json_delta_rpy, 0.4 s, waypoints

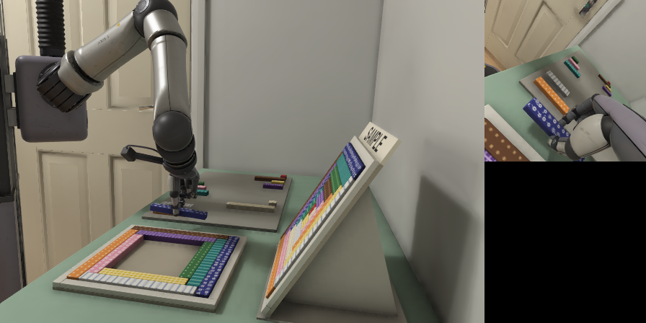R 259 -429 50, -6 5 -100, 63 78 1, 8, tips 12 24 104, 13 52 106, 6 37 54, -8 34 49. Base. Camera 18 -1165 302, 46 87 -19, 89 -46 3

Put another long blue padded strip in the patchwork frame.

{"arm": {"position": {"x": -49.5, "y": -86.6, "z": -3.3}, "rotation": {"roll": 1.1, "pitch": 2.3, "yaw": -0.5}, "grip": 0.00, "thumb": {"thumb_x": 1.0, "thumb_y": 9.6, "thumb_z": -2.5}, "index": {"index_x": 0.8, "index_y": -9.5, "index_z": -3.0}, "middle": {"middle_x": 0.0, "middle_y": 0.5, "middle_z": -1.1}, "ring": {"ring_x": 0.0, "ring_y": 0.5, "ring_z": -1.1}}}
